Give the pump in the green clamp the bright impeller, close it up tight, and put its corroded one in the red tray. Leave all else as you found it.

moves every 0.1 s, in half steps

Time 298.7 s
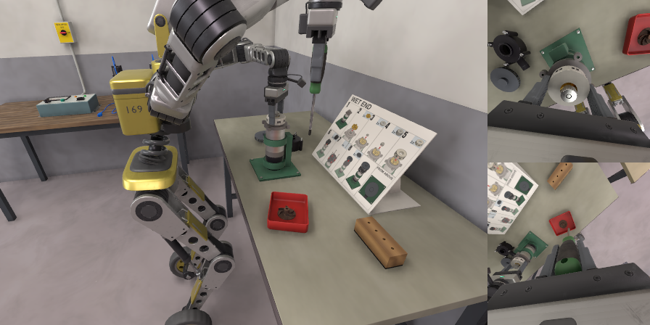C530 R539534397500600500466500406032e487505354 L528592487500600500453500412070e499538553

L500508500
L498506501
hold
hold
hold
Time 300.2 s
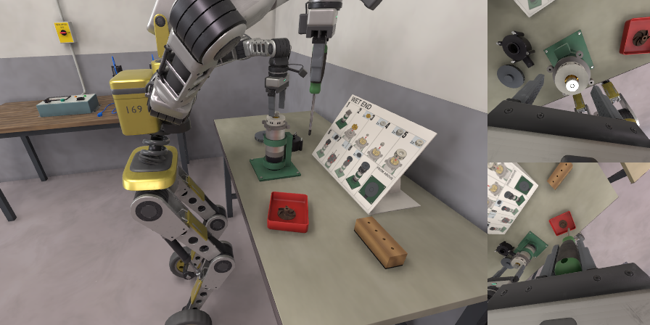C530 R539534397500600500466500406032e487505354 L529582489500600500455500411091e498535554

L532460560500482500500
L545476585500474500500
L552490599500470500500
L555500603501468502500
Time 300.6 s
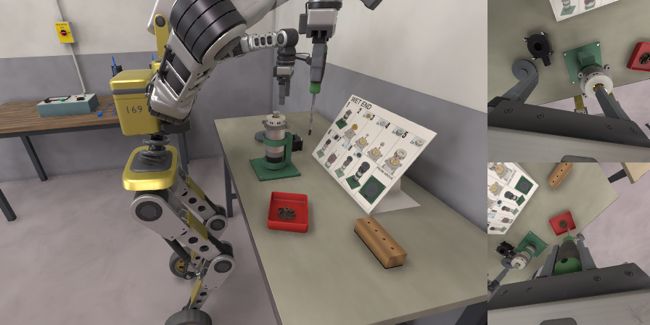C530 R539534397500600500466500406032e487505354 L539577508500600500473500404110e493533561

L552516599500468500500
L548536593500468500500
L540562581502468499500e487526520
L535584565502470499500e491532515
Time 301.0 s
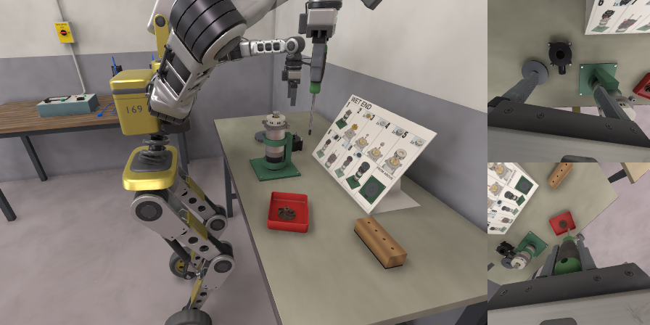C530 R539534397500600500466500406032e487505354 L549588527500600500498500400110e489537566

L526600548502472499500e497540509
L518610531500476500500e500548504
L510612520500480500500e503548501
L507606510501482497500e505542497
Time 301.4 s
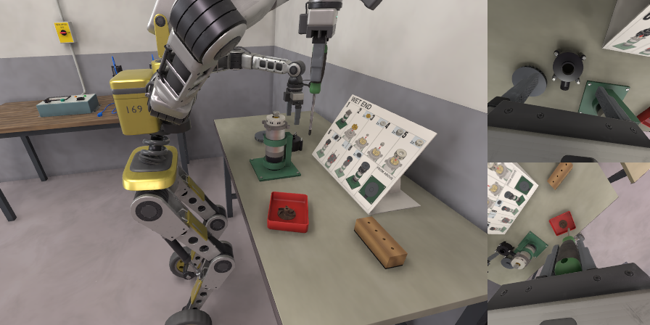C530 R539534397500600500466500406032e487505354 L552612534499600500515500401110e489547567

L502586503502486499500
L500562500500492500500
L500532500499496498500
hold
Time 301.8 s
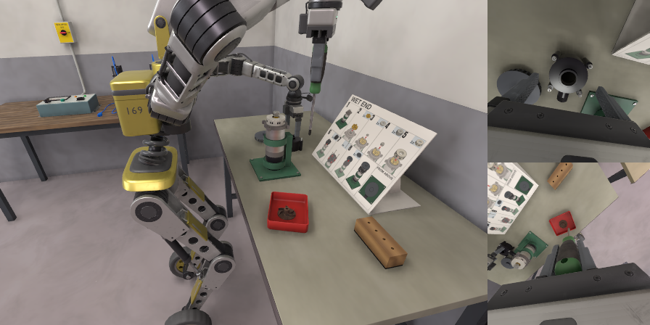C530 R539534397500600500466500406032e487506354 L553623534500600500521500402110e490553566

hold
hold
L500520500
L498540501
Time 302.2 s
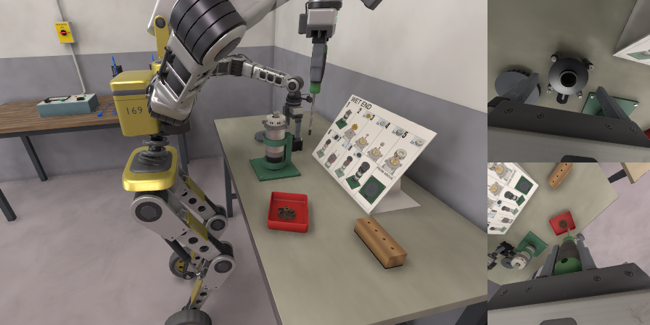C530 R538534397500600500466500406032e487506354 L552626534500600500521500402110e490554566

L498550501
L500552500
L501548497
L500540500
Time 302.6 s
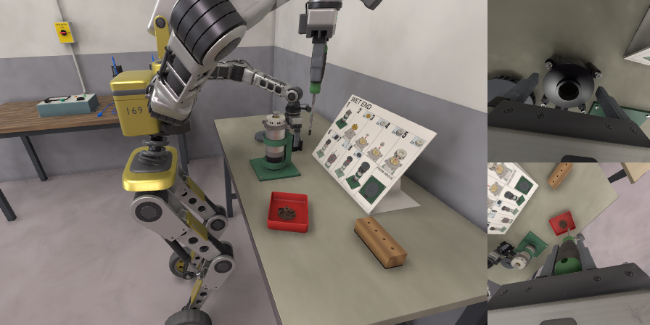C530 R539534397500600500466500406032e487506354 L552636534500600500521500402110e490560565

L500522500
L500506500
L500500500
L500500500500500500460
L500500500500500500460
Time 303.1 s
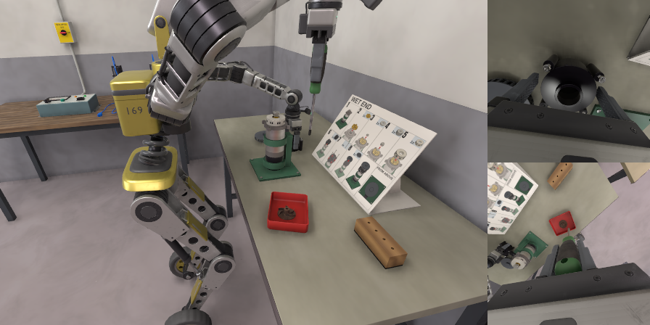C530 R539534397500600500466500406032e487506354 L552638534500600500521500402099e491561564

L500500500500500500460
L500500500500500500490
L500500500500500500490
L500500500500500500490
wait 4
L500472500
L500442500e495468510
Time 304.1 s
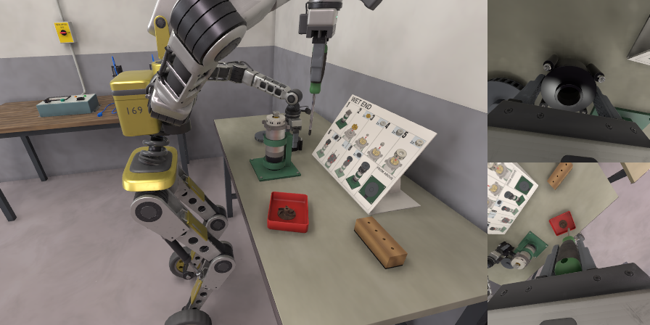C530 R539534397500600500466500406032e487506354 L552636534500600500521500402088e490560565

L500410500e496454512
L500390500e498446511
L499382498
L499380498
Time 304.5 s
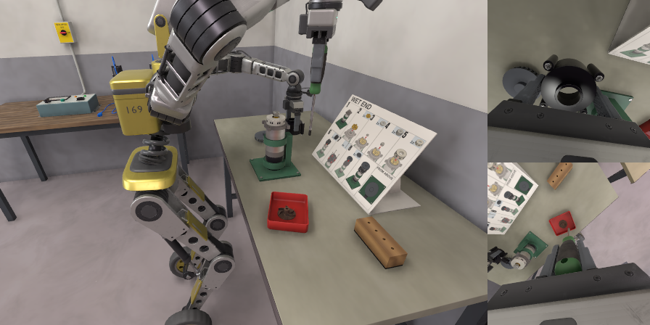C530 R539535397500600500466500406032e487505354 L552614534500600500521500402088e489549567

L497380492
L494382487
L488386477e502446492
L483390466e501444487
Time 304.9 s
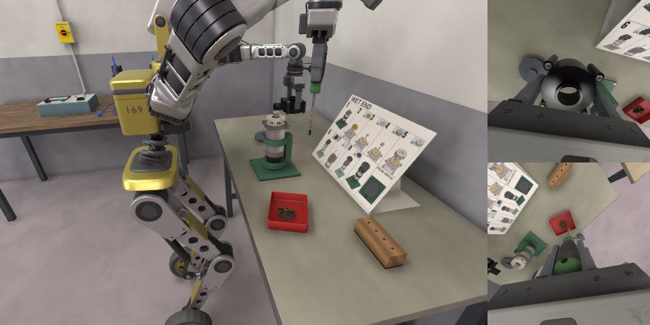C530 R539534398500600500466500406032e487505354 L551589531500600500521500402088e488539567

L474402448
L465418432
L457444416
L451470406
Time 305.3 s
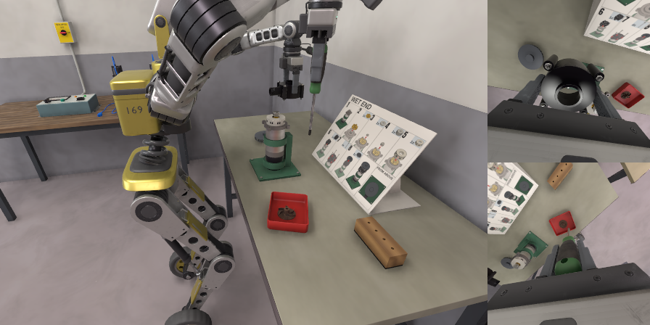C530 R539534397500600500466500406032e487506354 L544571517500600500521500402088e490530563

L447488399
L447498399e522482464
L450504404e525482458
L457510416e523490461
